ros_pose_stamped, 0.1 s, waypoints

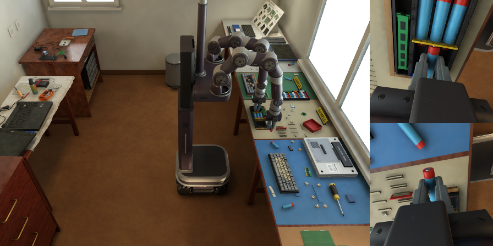R 410 -249 102, 1 0 -100, -100 -1 -1, 17. L 381 31 30, -1 0 -100, -100 -2 1, 17. Base. Camera -176 -1720 1435, 1 75 -66, 100 -1 0
right_pose: {position: {x: 0.4102, y: -0.2492, z: 0.1016}, orientation: {x: -0.710, y: 0.704, z: -0.003, w: 0.001}}
right_gripper: {position: 0.0170}
left_pose: {position: {x: 0.3811, y: 0.0307, z: 0.0302}, orientation: {x: 0.712, y: -0.702, z: -0.004, w: 0.002}}
left_gripper: {position: 0.0170}
base: {forward: 0.0000, left: 0.0000, turn_left: 0.000}

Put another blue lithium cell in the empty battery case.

right_pose: {position: {x: 0.4099, y: -0.2501, z: 0.1019}, orientation: {x: -0.710, y: 0.704, z: -0.004, w: 0.002}}
right_gripper: {position: 0.0000}
left_pose: {position: {x: 0.3813, y: 0.0302, z: 0.0252}, orientation: {x: 0.709, y: -0.705, z: -0.003, w: 0.002}}
left_gripper: {position: 0.0230}
base: {forward: -0.0005, left: -0.0003, turn_left: 0.000}
